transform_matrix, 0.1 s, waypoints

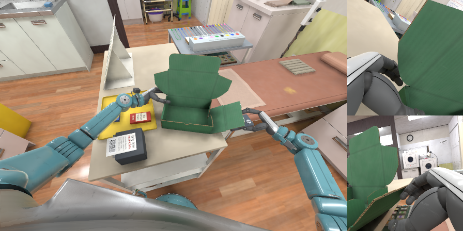R 530 -222 62, 4 89 -46, 88 18 43, 41, tips 15 19 124, 21 75 125, 4 75 125. L 597 139 72, 13 -96 -27, -97 -18 18, 61, tips 16 -8 125, 21 -84 126, 4 -84 125. Base. Head 12 54. Camera 146 15 553, 57 12 -81, 21 -98 0
right matrix: -0.466 0.884 0.045 0.530 0.427 0.180 0.886 -0.222 0.775 0.432 -0.461 0.062; gripper: 0.041; thumb: 0.015 0.019 0.124; index: 0.021 0.075 0.125; middle: 0.004 0.075 0.125
left matrix: 0.219 -0.968 0.125 0.597 -0.236 -0.177 -0.955 0.139 0.947 0.180 -0.268 0.072; gripper: 0.061; thumb: 0.016 -0.008 0.125; index: 0.021 -0.084 0.126; middle: 0.004 -0.084 0.125
base: 0.000 0.000 0.000
head: 0.208 0.944

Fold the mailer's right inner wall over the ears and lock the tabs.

right matrix: -0.605 0.795 0.040 0.528 0.451 0.302 0.840 -0.176 0.656 0.526 -0.541 0.101; thumb: 0.015 0.018 0.124
left matrix: 0.212 -0.969 0.129 0.595 -0.246 -0.181 -0.952 0.138 0.946 0.170 -0.277 0.064; gripper: 0.056; thumb: 0.003 -0.013 0.123
head: 0.202 0.943
